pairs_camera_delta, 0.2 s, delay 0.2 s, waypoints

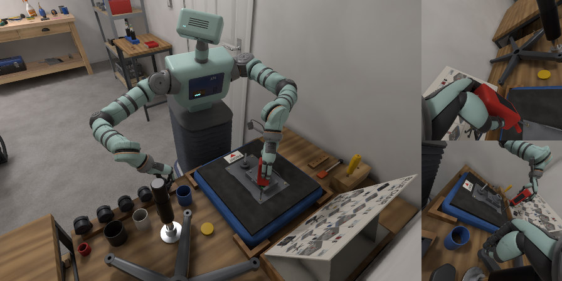R -165 158 837, 4 77 63, 100 -7 3, 0, tips 10 36 103, 18 41 105, 3 42 105. L 189 109 788, 0 77 63, 15 -63 76, 35, tips 9 -14 104, 17 -61 105, 3 -63 106. Base. Camera 839, -3 -77 -64

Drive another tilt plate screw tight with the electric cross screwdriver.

R: position x=+0 y=+0 z=+0 rotation rx=+0.2 ry=+0.3 rz=+0.2 grip=+1 thumb thumb_x=-1 thumb_y=+1 thumb_z=+0 index index_x=+0 index_y=-2 index_z=+0 middle middle_x=+0 middle_y=+0 middle_z=-1 | L: position x=+0 y=+4 z=+3 rotation rx=-0.2 ry=-0.4 rz=-0.6 grip=-16 thumb thumb_x=+8 thumb_y=-47 thumb_z=-23 index index_x=+0 index_y=+30 index_z=-12 middle middle_x=+1 middle_y=+18 middle_z=-6 | base forward=+0 left=+0 turn_left=+0.0
